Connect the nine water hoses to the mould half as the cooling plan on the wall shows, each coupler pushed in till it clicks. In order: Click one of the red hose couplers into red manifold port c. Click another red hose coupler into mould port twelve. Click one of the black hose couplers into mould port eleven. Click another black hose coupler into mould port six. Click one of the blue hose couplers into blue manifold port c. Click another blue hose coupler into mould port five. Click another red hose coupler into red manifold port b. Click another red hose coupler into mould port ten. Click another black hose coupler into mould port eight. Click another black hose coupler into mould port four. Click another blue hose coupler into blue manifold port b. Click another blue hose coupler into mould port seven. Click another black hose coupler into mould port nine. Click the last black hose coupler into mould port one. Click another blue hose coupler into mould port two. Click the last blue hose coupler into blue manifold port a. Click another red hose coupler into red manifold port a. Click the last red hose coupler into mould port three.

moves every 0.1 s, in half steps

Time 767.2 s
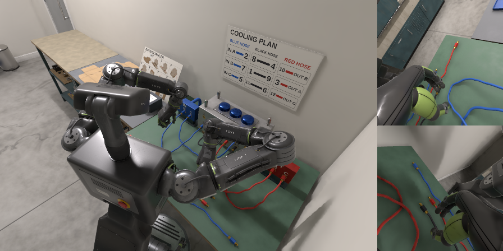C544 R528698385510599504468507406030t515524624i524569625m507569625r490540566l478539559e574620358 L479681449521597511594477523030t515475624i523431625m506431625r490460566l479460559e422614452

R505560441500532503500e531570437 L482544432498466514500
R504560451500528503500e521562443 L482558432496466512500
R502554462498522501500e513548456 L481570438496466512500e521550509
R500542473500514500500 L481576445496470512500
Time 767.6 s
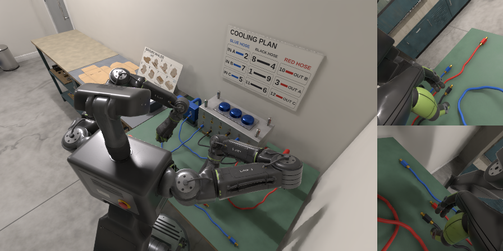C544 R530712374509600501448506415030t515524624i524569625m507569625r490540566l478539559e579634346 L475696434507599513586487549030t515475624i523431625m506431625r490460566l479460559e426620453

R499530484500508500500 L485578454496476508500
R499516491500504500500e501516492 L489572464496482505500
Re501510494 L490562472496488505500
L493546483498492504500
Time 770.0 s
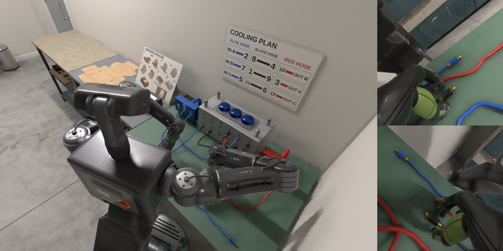C544 R529724371509600501445506417029t515524624i524569625m507569625r490540566l478539559e580641346 L469723425500599510574493567030t515475624i523431625m506431625r490460566l479460559e429638455

R497516500e502520499 L497516500e501522502
R497508500 L496508498
Rm499502501 Lm500499501
hold
Rm499504501 Li500499501m500497502
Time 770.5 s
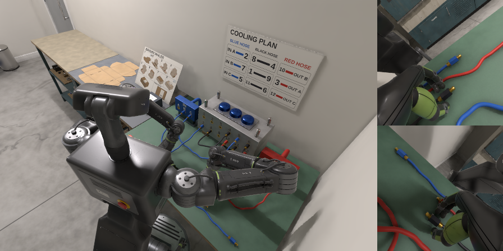C544 R528725371509600500445505417028t515524624i524569625m506567624r490540566l478539559e580643346 L469725425500599510574493567028t515475624i523431625m506433624r490460566l479460559e429641455

Rm500504502 Lm500496502
Rt500504500i500496500m500498501 Lt500496501i500503501m500502502
R498504501 Lt500496500i500505500m500503501
Rt500504500m500497501 L500506500t500495500i500506500m500503501
Rt500504500i500495500m500497501 Lt500495500i500507500m500504501
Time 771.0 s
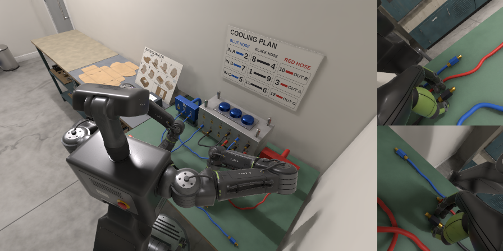C544 R528725371509600500445505417023t515528624i524566625m506566624r490540566l478539559e580643346 L468724425500599510574494567022t516472624i523435626m507435625r490460566l479460559e429641455

Rt500504500i500495500m500497501 Li500506500m500504501
Ri500495500m500497501 Lt499496500i500506500m500504501
R502504503t500501500i500494500m500496501 Lt499501499i500502499m500505500
Rt500499500i500499500m500496501 Lm500505500
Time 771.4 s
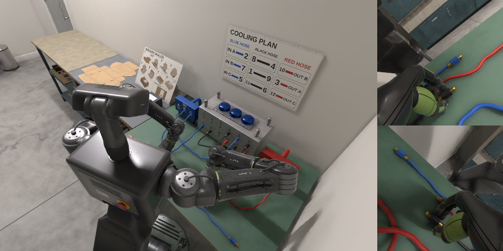C544 R528724371509600500445505417017t515530624i524563626m506562625r490540566l478539559e580643346 L468724424500600510574494567016t515470625i524437626m506440625r490460566l479460559e429641455

Rm500496500 Lm500505500
Rm500495500 Lm500499500
Lt501488497i499507498m499503498r500500499
Rt500508498i499494498m500498499 Lt502477493i498512496m499508496r500500497l500500497
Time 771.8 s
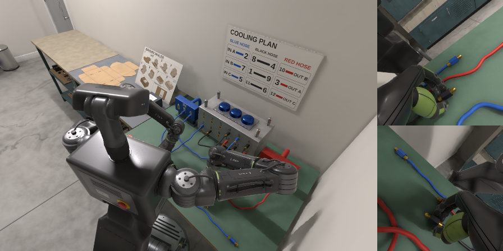C544 R528725371509600500445505417016t515529625i524564626m506557625r490540566l478539559e580643346 L469725425500599510574493567015t515470624i524438625m506443624r490460566l479460559e429641455

Rt501519494i498489497m500495497r500500497l501500498 Lt503471489i497516495m499512494
Rt503529489i497484495m499490494 Lr500500497
Rt503528489m499489494r500500497l501500497 Lr500500497l501500498
Rt503527489i498485495r500500497 Lt504473489r500500497l501499498
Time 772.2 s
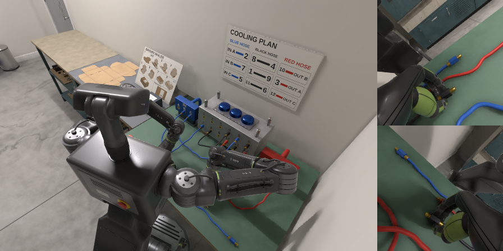C544 R528725371509600500445505417010t515533624i524561625m506557624r490540563l479539557e580643346 L469725425500599510574493567010t515467623i523440625m506444624r490460563l479460556e429641455

Rt503527489r500500497l501500498 Li498515495m500512495r500500497l500499498
Rm500488495r500500497l500500498 Li498516494r500500497l500500498
Rt503528488i497485494r500500497l500500498 Lt504472488l500500498
Lm498513494r500499498l500499498
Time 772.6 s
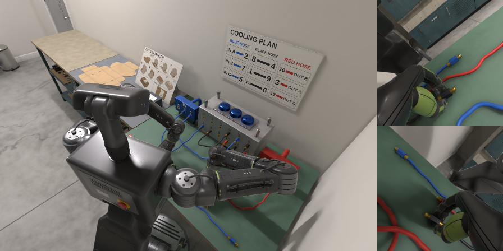C544 R528725371509600501445505417010t515533624i524560625m507556624r490540560l479539554e580643346 L469725425500599510574493567010t515467624i524440625m507444624r490460559l479460553e429641455

Rt503529488m498487494r500501497l500501498
hold
Lt503471488i497516494r500499499l500499499
Rt504529488i497485495r499501499l500501498
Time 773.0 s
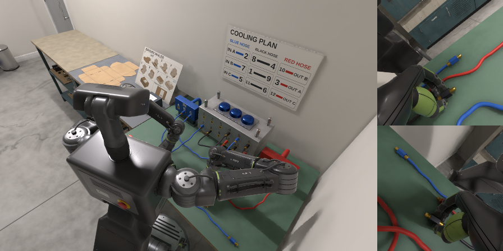C544 R528725371509600501445506417009t515533624i524559625m506556624r490541557l479540553e580643346 L469725425500599510574493567010t515467624i524440625m506444624r490459558l478459552e429641455

hold
Lr499499499
Rr500502499
R498498501 L500502503
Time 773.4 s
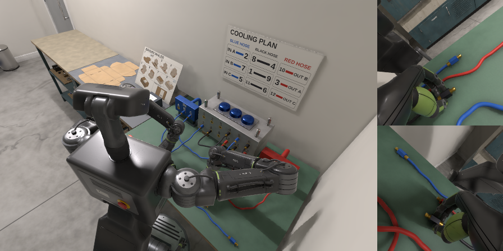C544 R528725371509600501445506417009t514533624i523559625m505556624r490542556l478541551e580643345 L469725425500599510574493567010t515468624i524441625m505445624r490458556l478458551e429641455

R498484501 L500486503
R498462501 L498468501502502499500
R497438500502498499500 L497446500502504499500
R497422500 L499428498502508499500
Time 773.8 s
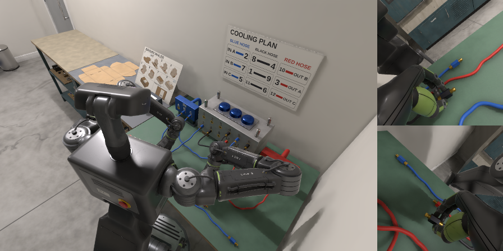C544 R529715372509600502445507416009t515533624i523559626m505556624r490543556l478541551e580641343 L469717425501599511575492565010t514468624i524441625m505445624r490458556l478458551e428636456

R497408502502496499500 L501416502502510496500
R500400507502494499500 L502408503502514496500
R500396514502492499500e498454494 L509404509504520495500
R502398520502492499500 L514408512505524494500
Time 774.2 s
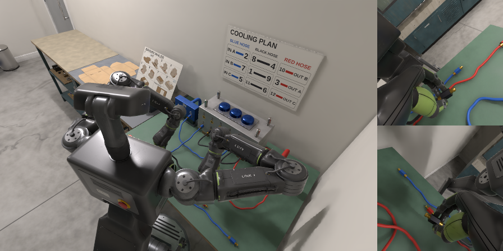C544 R530694374510599504450509414009t514533624i523559626m505556624r490543556l478541551e580633340 L471697427506599513582488555010t514468624i524441625m505445624r490458556l478458551e425625455

R504410527503490498500 L518420515504528492500
R505424531503488498500 L521432519503532490500
R506442533503488498500 L523448523505534489500
R505458535505488497500 L525462522505536489500
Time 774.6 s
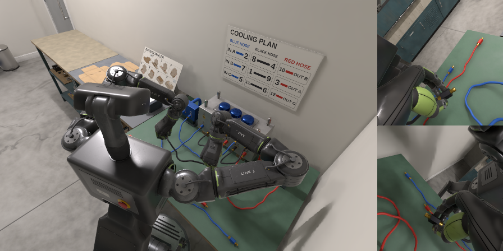C544 R531680381511599508457512410009t514533624i523559625m505556624r490543556l478541551e578626343 L476684431516598514592480534010t514468624i524441625m505445624r490458556l478458551e425617452

R507470534506488498500 L524474520505536489500
R506476533504488499500 L525480522502534489500
R506482533504486499500 L523484523501534487500
R505486535506486498500 L523486523501534487500
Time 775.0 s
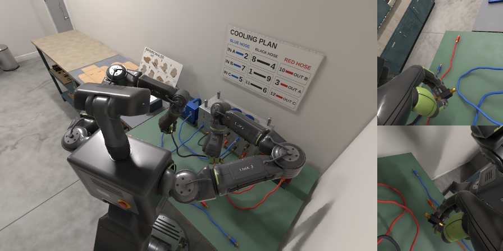C544 R534676388511599512466515407009t514533624i523559625m505556624r490543556l478541551e577623348 L483680436527596509596472508010t514468624i524441625m505445624r490458556l478458551e425615452

R505490535506488498500 L523492523501534487500
R507492534506488498500 L526494523499536488500
R506494533506488498500e492492523 L526496523499536488500
R506496533504488499500e492488520 L524498524499534488500
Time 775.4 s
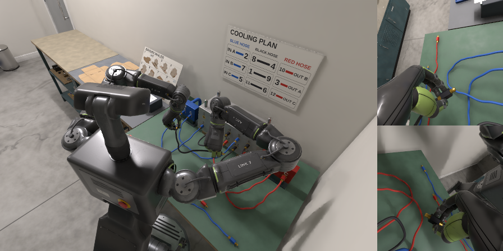C544 R535674396510598517475519405009t514533624i523559625m505556624r490543556l478541551e576621353 L489679441536593500592464483010t514468624i524441625m505445624r490458556l478458551e424616452

R507498534504488499500 L524500524498534490500
R507500534506488498500 L524500524496534488500
R507502534506488498500 L526502526496534488500
R507502534506488498500 L527506525495534489500
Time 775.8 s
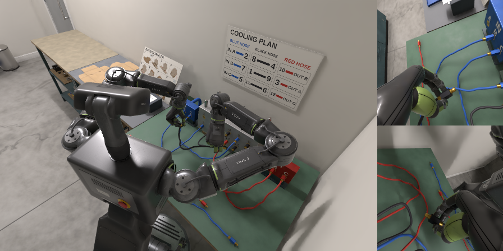C544 R538675404509597521484523404009t514533624i523559625m505556624r490543556l478541551e574621357 L496679446542590487582456462010t514468624i524441625m505445624r490458556l478458551e423619454

R508506536504486499500 L528510527495534489500
R508510536506486501500 L528514527496534491500
R506514537506488501500 L528518527494534492500
R507516534506490498500 L527522525494530492500
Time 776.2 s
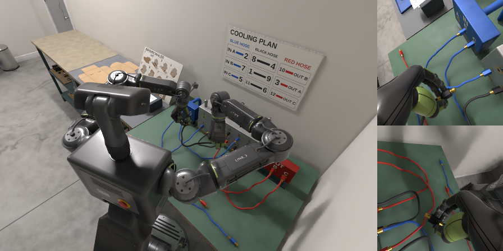C544 R540678413506597526493526404009t514533624i523559625m505556624r490543556l478541551e573622362 L503683452542586472567450445010t514468624i524441625m505445624r490458556l478458551e424624455

R506516525504492499500 L521522519495524493500
R503512518 L512520511497516495500
R500506507502498499500 L505510504
hold
